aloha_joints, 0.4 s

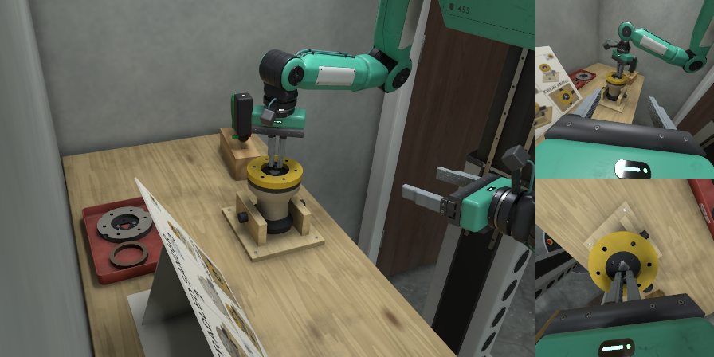R joints -20 13 5 123 14 -103 138, 321 -327 176, 1 0 -100, 70 -71 1, 8. L joints -18 25 -22 118 93 -61 97, 301 28 292, -1 -99 -17, -100 0 0, 85. Torso joints 930. Base. Camera 954 381 710, -56 -65 -52, -77 63 4
[-0.308, 0.440, -0.382, 2.064, 1.629, -1.067, 1.699, 0.77, -0.352, 0.227, 0.085, 2.152, 0.247, -1.795, 2.415, 0.07, 0.930, 0.000, 0.000, 0.000]

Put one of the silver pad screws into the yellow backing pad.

[-0.307, 0.440, -0.383, 2.064, 1.628, -1.066, 1.700, 0.77, -0.355, 0.224, 0.084, 2.134, 0.243, -1.773, 2.410, 0.00, 0.930, 0.000, 0.000, 0.000]
